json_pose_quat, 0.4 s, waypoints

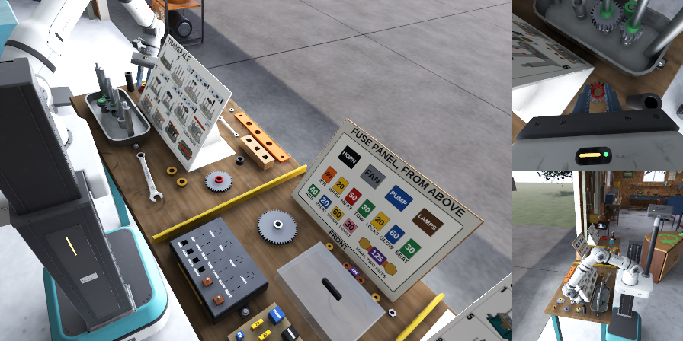R 372 -365 53, -41 40 -82, 70 71 0, 25. Base. Camera -777 -122 774, 56 -43 -71, -49 -86 13
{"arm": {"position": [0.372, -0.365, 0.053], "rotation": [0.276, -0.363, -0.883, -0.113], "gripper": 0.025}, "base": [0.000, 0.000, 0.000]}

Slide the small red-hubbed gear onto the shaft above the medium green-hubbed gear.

{"arm": {"position": [0.365, -0.336, 0.165], "rotation": [0.271, -0.416, -0.858, -0.133], "gripper": 0.000}}
